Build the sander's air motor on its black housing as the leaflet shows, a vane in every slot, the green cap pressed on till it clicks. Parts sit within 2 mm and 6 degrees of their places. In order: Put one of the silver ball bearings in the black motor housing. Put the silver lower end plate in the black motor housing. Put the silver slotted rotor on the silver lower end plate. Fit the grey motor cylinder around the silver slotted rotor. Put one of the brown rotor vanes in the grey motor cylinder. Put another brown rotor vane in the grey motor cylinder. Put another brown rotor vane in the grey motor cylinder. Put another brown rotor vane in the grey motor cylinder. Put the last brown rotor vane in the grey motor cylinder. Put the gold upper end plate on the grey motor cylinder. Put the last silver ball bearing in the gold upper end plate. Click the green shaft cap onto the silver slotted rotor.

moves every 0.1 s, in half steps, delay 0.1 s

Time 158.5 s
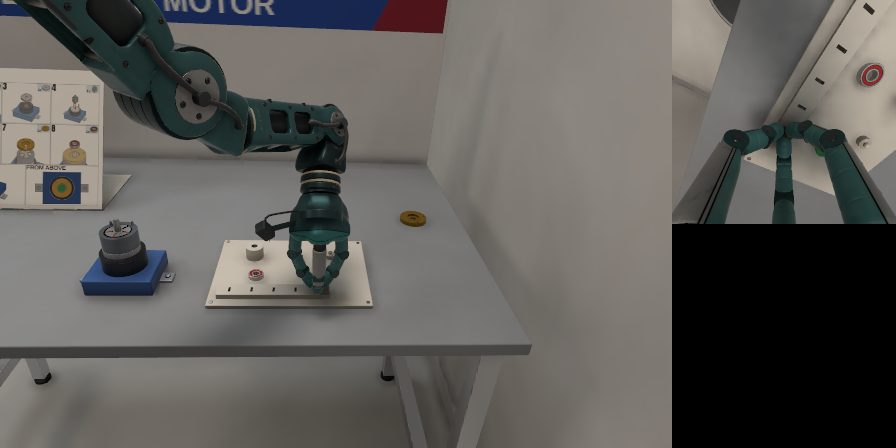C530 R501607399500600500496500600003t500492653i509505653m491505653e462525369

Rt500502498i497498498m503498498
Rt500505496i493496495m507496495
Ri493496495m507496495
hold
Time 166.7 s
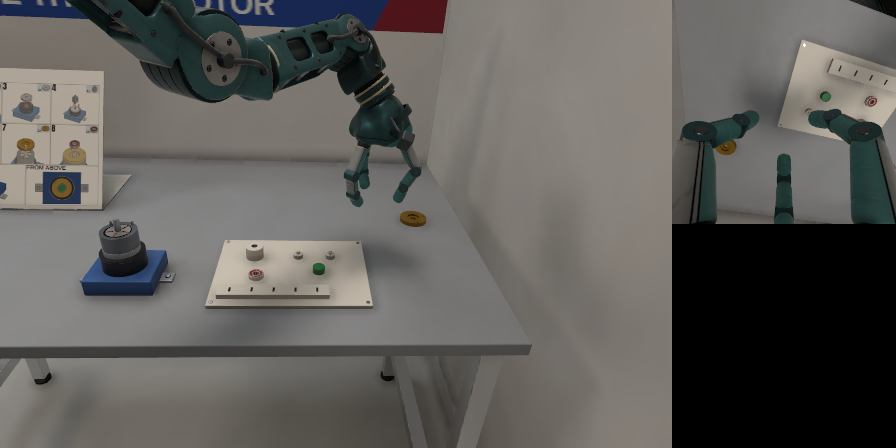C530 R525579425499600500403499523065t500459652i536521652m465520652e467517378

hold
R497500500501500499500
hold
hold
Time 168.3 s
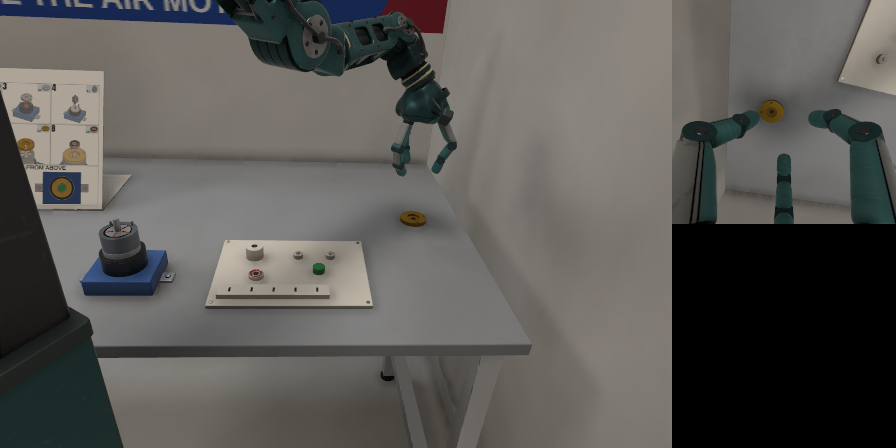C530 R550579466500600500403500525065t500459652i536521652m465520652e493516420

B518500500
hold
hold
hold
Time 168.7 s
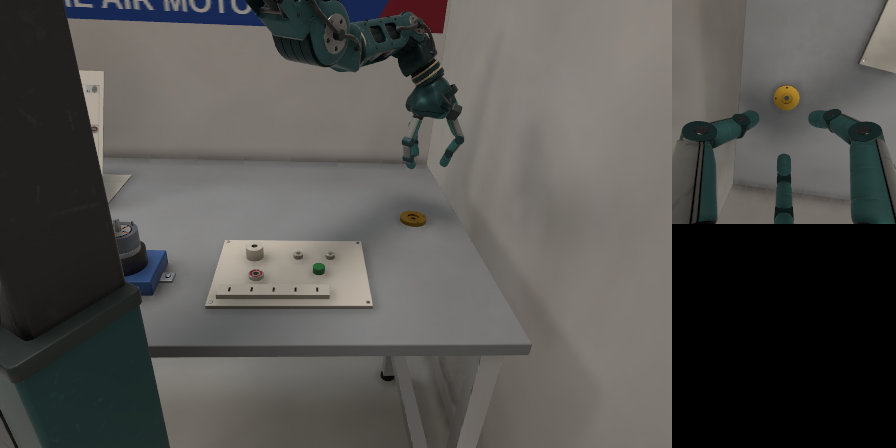C530 R553580472500600500403500525065t500459652i536521652m465520652e495516424

R499498499
hold
hold
R501504501
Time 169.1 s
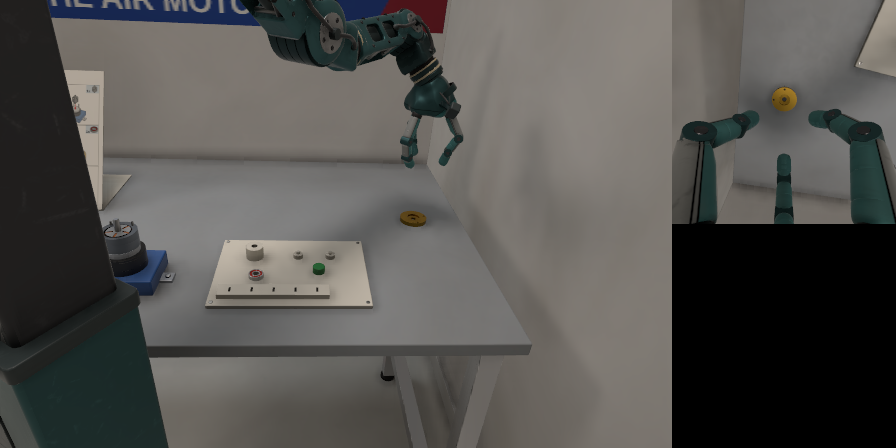C530 R553579471500600500403500525065t500459652i536521652m465520652e495516424

R500512497e500514500
R498526496e500530500
R499542499e500540500
R500554503e501540501
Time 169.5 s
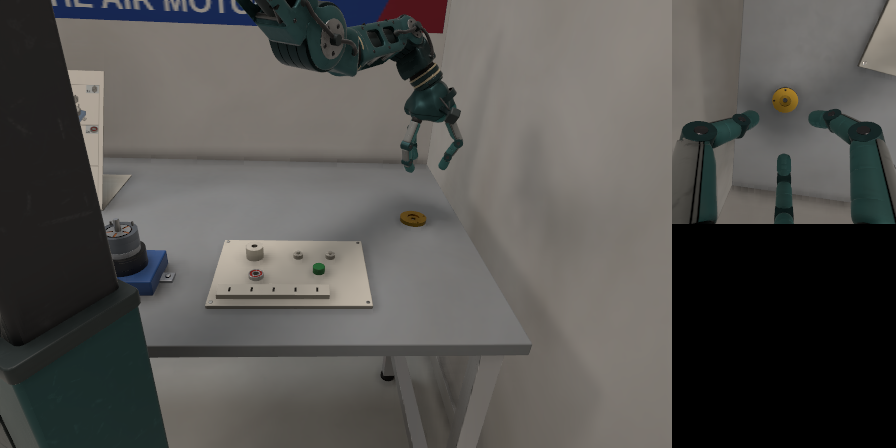C530 R553582470500600500403500525065t500459652i536521652m465520652e495519424

R500550503e501542501
R501546501e500542500
R500542500e500542500
R499538499e500542500
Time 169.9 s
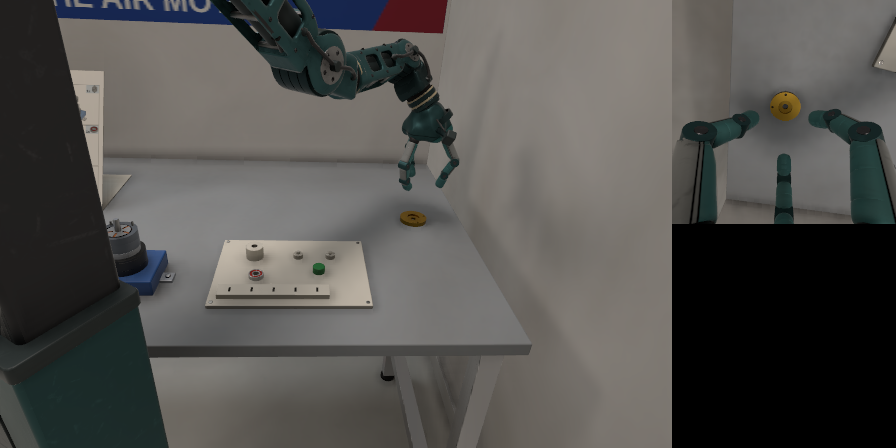C530 R553593471500600500403500525065t500459652i536521652m465520652e495527424

R499538499e500542500
R500542500e500542500
R501542501e500542500
R501538501e500544500
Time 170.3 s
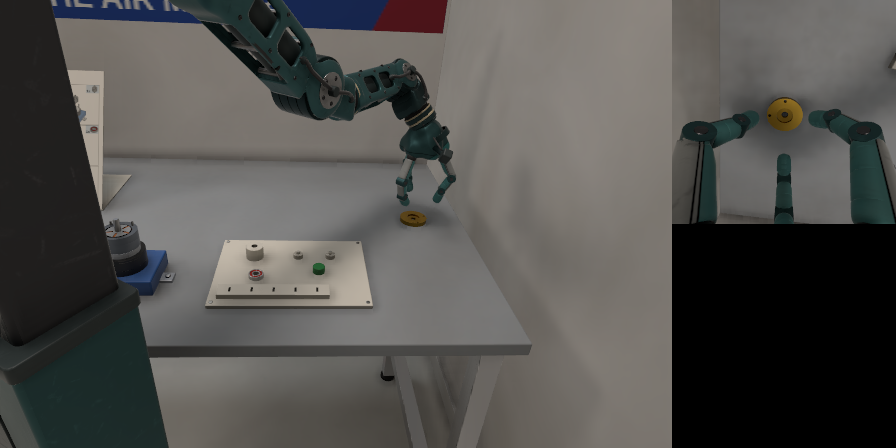C530 R553603471500600500403500525065t500459652i536521652m465520652e495538424

R500530500e499546499
R499518499e499530499
hold
hold
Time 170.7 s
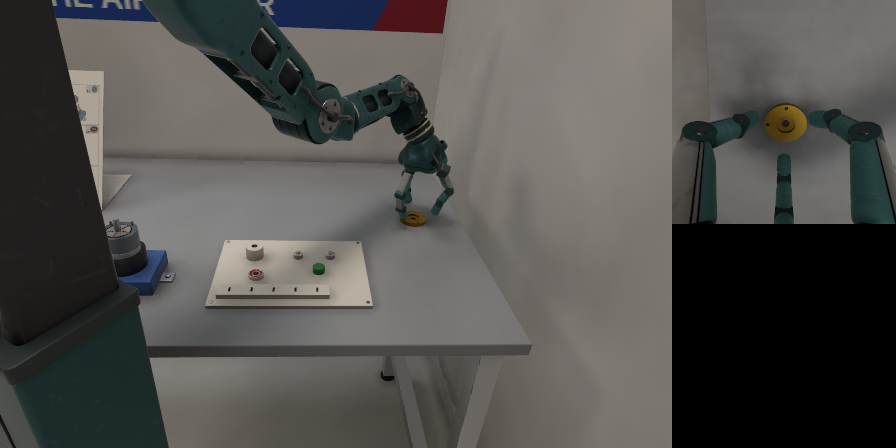C530 R553608471500600500403500525065t500459652i536521652m465520652e495545423

R500500500
hold
hold
R499506499
R499512499500502500500
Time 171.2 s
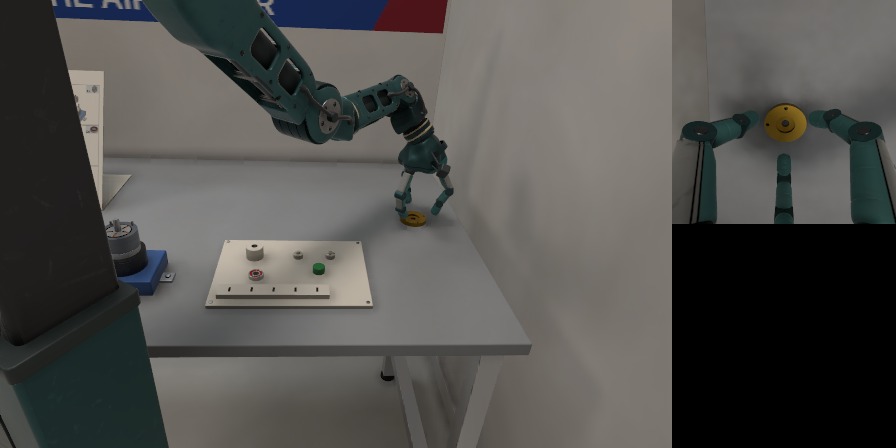C530 R553608471500600500403500525065t500459652i536521652m465520652e495545423

R497520497
R497524500
R499522501
R500514500
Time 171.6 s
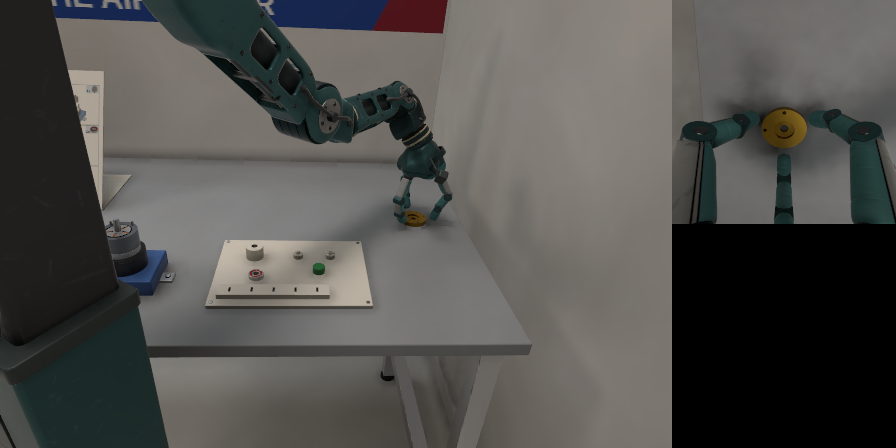C530 R552612470500600500404500526065t500459652i536521652m465520652e495544424

hold
hold
R500502500t500503500i498499500m503499500
Rt500505500i496498500m504498500
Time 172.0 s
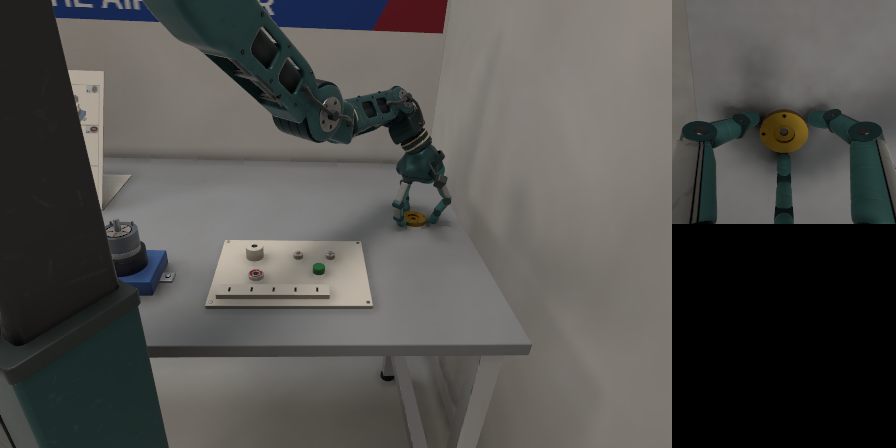C530 R552613471500600500404500526065t500459652i535520652m464521652e495544424

Rt500505500
Rt500505500i496498500m504498500
Rt500505500i496498500m504498500
Rt500501500m504498500
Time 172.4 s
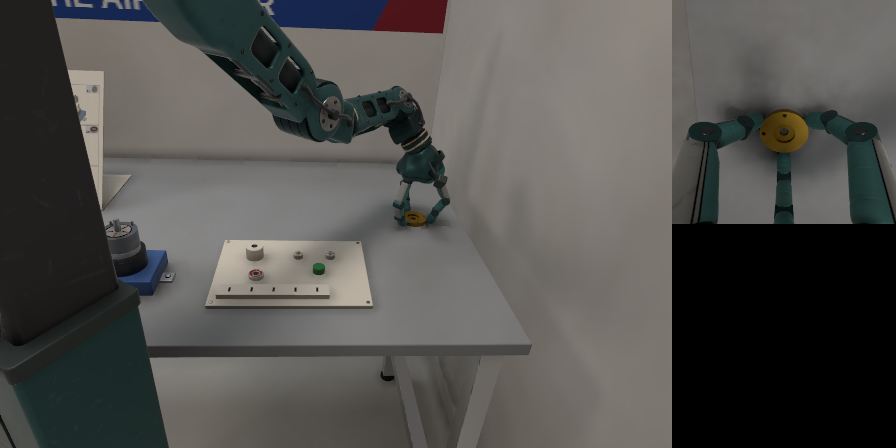C530 R553613471500600500404500526056t500464653i532518652m468518652e495544424

Rt500501500i499500500m501500500
Rt500510497i489493497m512493497
Rt500519493i479488491m521488491
Rt500523491i473484488m527484487
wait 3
R500512497499500501500t500514494i479488490m519489491
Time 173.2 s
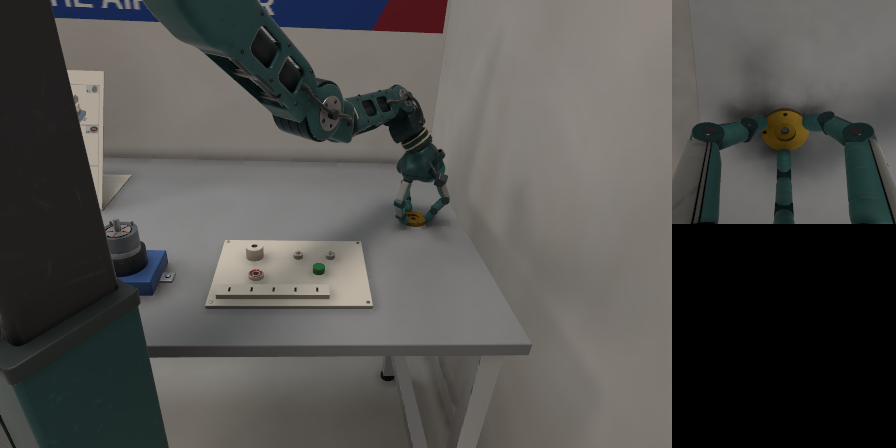C530 R553612471501600501404501526040t500473650i526515651m475514650e495544424

Rt500515494i478487490m520488490
hold
R499510499
R499502499e499494499
R499488499e499480499
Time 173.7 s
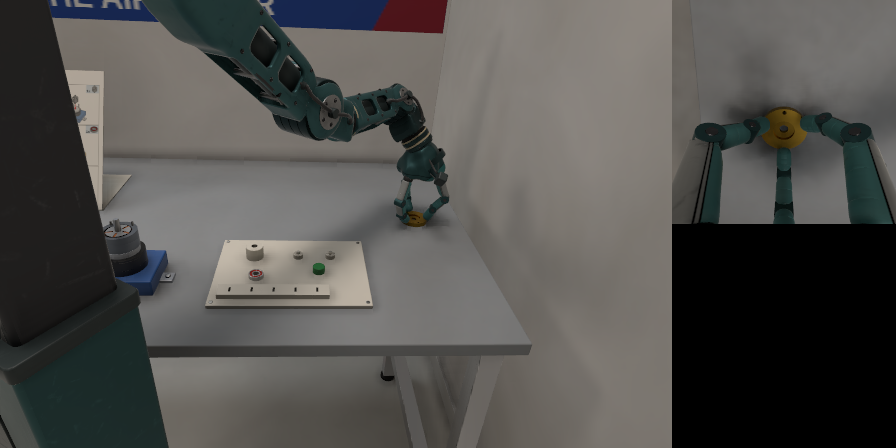C530 R553612471500600500404500526041t500473650i526515651m475514650e495543424

R499468499e499466499
R500448500e499458499
R500440500e499456499
R500446500e500458500
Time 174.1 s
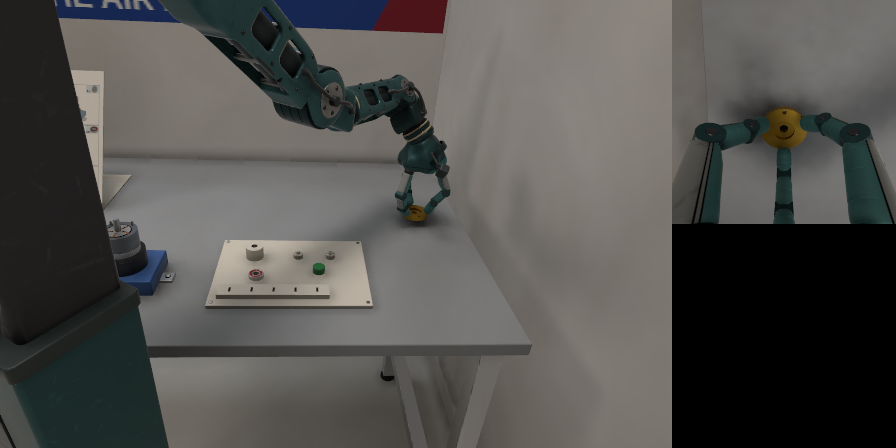C530 R552606471500600500404500526041t500472650i526515651m475514650e495538424

R500456500e500458500
R500458500e500458500
R500458500e501456501
R500456500e501456501
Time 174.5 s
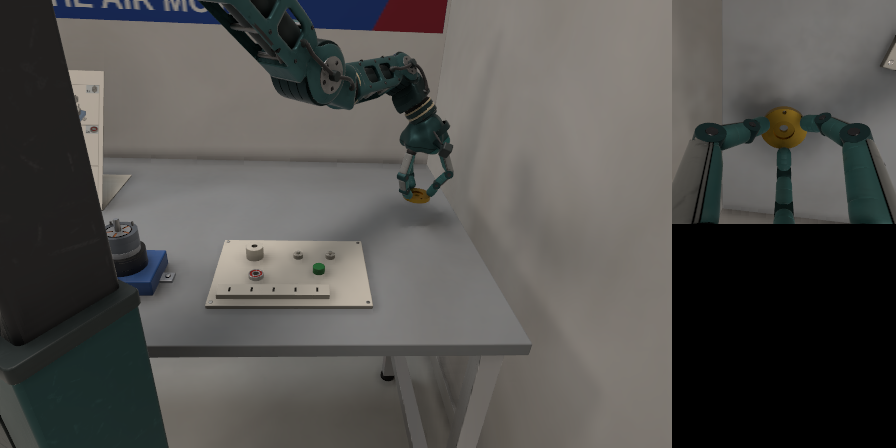C530 R553595471500600500404500526041t500472650i526515651m475514650e495526424

R500456500e501456501
R500456500e500456500
R500466500e501454501
R500480500e501466501
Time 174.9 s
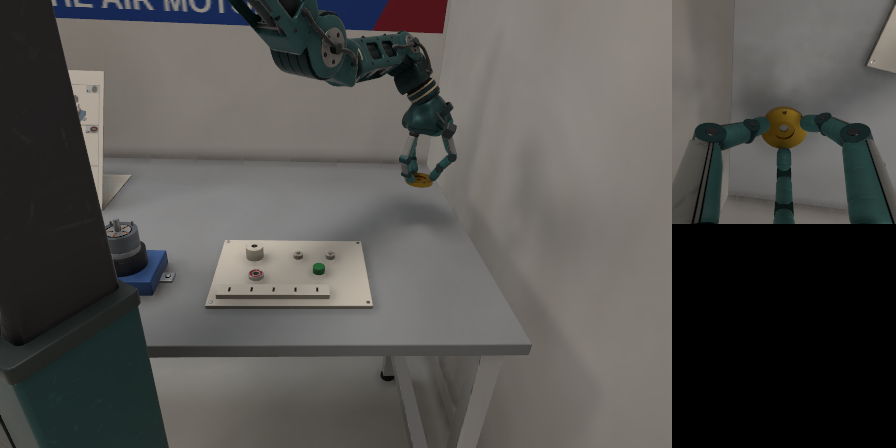C530 R552587471500600500404500526041t500472651i526515651m475514650e495519424

hold
hold
hold
hold
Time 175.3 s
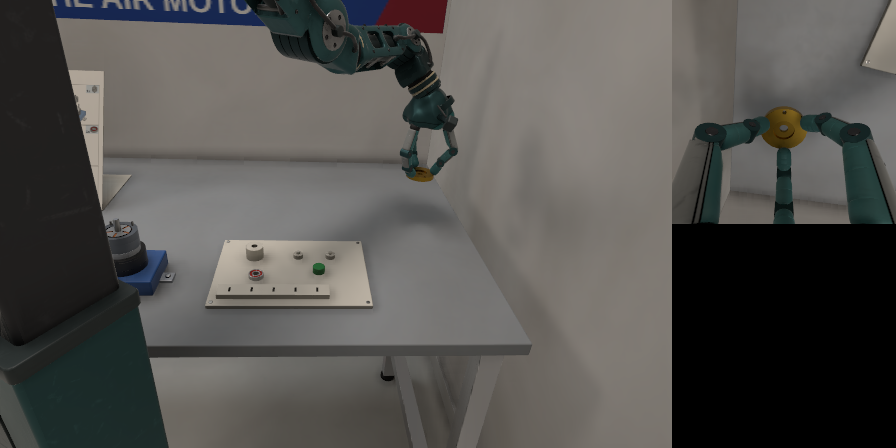C530 R553585471500600500404500526041t500472651i526515652m475514650e495515424

hold
R480490495500486500500
R458484489500470500500
R428482481500456500500
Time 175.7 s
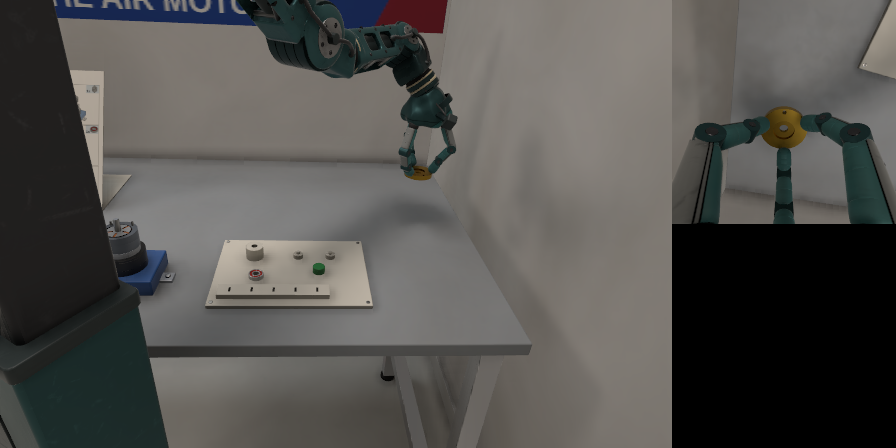C530 R549583470500600500401500516041t500472651i527515652m475514650e491521420

R407482474500450500500
R395486469500450500500
R394488468500454500500
R397492468499456501500
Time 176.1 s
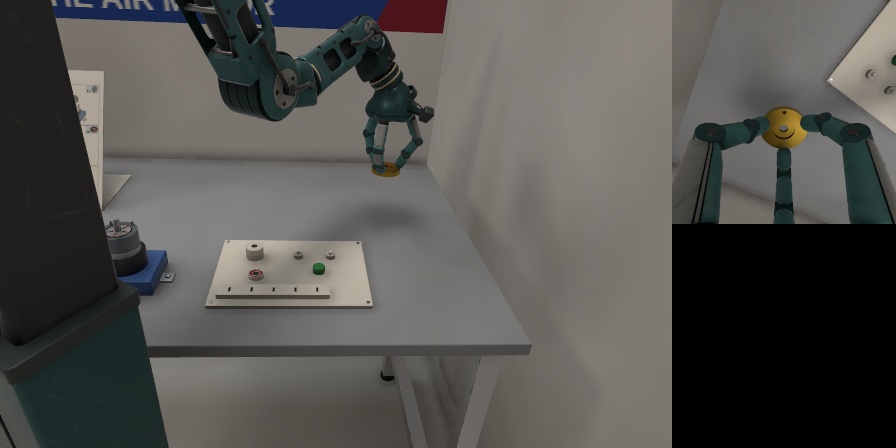C530 R528580464501600500402501481041t500472651i527515652m475514650e476535406

R398494466500456503500
R399494465500456503500
R398494463500458500500
R398494461500458500500
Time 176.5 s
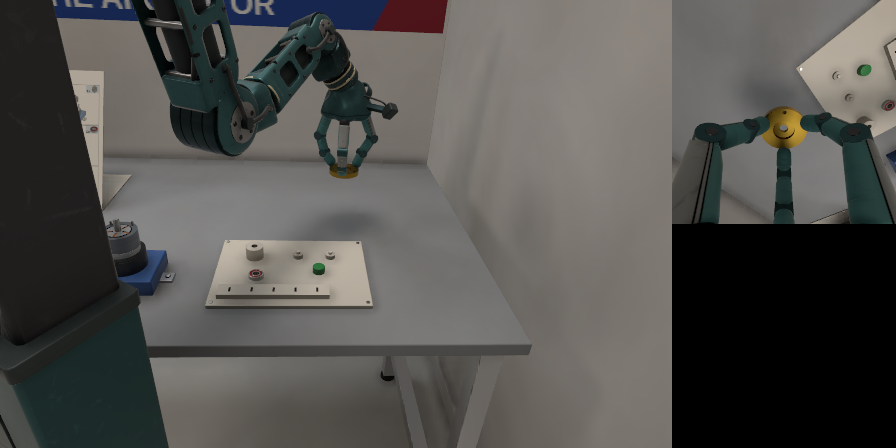C530 R509579458501600500411500455041t500472651i527515652m475514650e467540395

R398494461500458503500
R399496459500460503500
R400496458500460503500
R402498456499460501500
